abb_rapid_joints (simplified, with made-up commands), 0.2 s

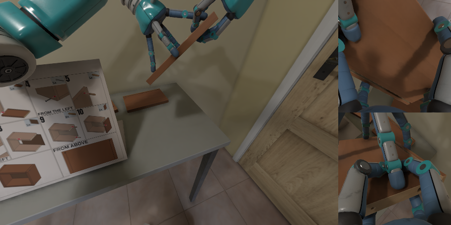R joints 69 26 -51 85 76 -60 113, 536 55 324, 24 68 -69, 70 -62 -37, 19, tips 0 -13 121, 13 0 122, 0 20 122, -20 0 122. L joints 47 27 -19 85 80 -91 54, 515 103 282, 0 -70 -71, -98 -14 14, 123, tips 0 68 123, 93 0 111, 0 -69 123, -90 0 114. Torso joints 580. Base. Head 16 40. Camera 158 23 364, 73 21 -65, 27 -96 0
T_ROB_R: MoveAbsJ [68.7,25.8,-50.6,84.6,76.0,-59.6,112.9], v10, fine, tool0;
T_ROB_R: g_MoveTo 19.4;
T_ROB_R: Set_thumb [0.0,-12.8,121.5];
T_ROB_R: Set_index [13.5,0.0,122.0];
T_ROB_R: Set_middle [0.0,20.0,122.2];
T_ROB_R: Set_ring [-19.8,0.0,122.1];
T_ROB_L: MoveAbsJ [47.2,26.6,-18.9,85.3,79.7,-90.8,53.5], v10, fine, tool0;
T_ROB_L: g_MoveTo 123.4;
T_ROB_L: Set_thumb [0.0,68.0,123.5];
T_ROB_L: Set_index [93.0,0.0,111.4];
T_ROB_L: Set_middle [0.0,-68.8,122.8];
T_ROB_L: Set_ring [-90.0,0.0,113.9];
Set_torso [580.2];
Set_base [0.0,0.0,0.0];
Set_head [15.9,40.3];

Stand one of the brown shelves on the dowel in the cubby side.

T_ROB_R: MoveAbsJ [68.7,25.8,-50.6,84.5,76.1,-59.7,112.8], v10, fine, tool0;
T_ROB_R: g_MoveTo 4.7;
T_ROB_R: Set_thumb [0.0,10.9,104.6];
T_ROB_R: Set_index [-20.4,0.0,93.1];
T_ROB_R: Set_middle [0.0,-15.8,96.3];
T_ROB_R: Set_ring [16.0,0.0,96.2];
T_ROB_L: MoveAbsJ [47.1,26.6,-18.8,85.3,79.9,-90.8,53.5], v10, fine, tool0;
T_ROB_L: g_MoveTo 88.4;
T_ROB_L: Set_thumb [0.0,75.0,121.5];
T_ROB_L: Set_index [98.0,0.0,106.4];
T_ROB_L: Set_middle [0.0,-67.8,123.8];
T_ROB_L: Set_ring [-95.9,0.0,108.9];
